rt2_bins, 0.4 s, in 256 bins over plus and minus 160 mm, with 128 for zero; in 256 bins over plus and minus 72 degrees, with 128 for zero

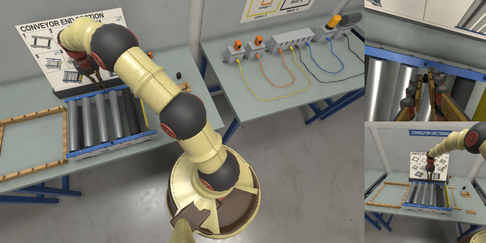R 760 133 156, -1 -1 -100, -8 -100 1, 10. Base. Camera 31 156 904, 34 -28 -90, -62 -78 1

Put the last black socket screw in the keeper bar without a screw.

0 128 128 111 128 128 129 255 128 128 128
